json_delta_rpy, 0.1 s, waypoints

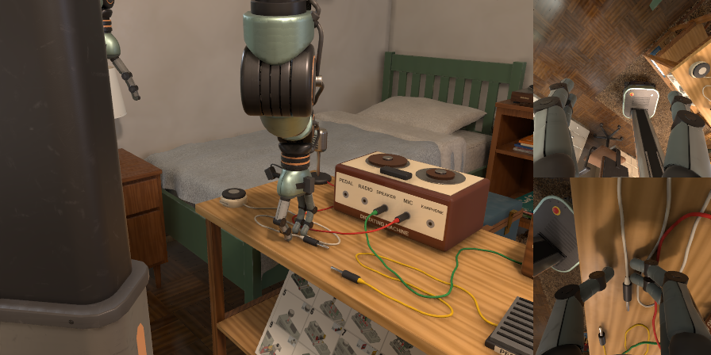R 392 -235 20, 0 0 -100, 83 -56 0, 22, tips 0 -20 145, 12 19 147, -12 19 146. L 585 255 275, 0 0 -100, 0 -100 0, 126, tips 0 75 145, 12 -74 147, -12 -74 147. Base. Camera -523 -309 476, 93 14 -34, 14 -99 -1

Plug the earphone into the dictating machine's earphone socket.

{"right": {"position": {"x": -12.2, "y": -26.7, "z": -4.6}, "rotation": {"roll": -0.2, "pitch": 0.2, "yaw": 0.2}, "thumb": {"thumb_x": 0.0, "thumb_y": 0.3, "thumb_z": 0.1}, "index": {"index_x": 0.0, "index_y": -1.0, "index_z": -0.9}, "middle": {"middle_x": 0.0, "middle_y": -1.2, "middle_z": -0.2}}, "left": {"position": {"x": -0.4, "y": -0.5, "z": 0.2}}, "base": {"forward": 0.0, "left": 0.2, "turn_left": 0.0}}
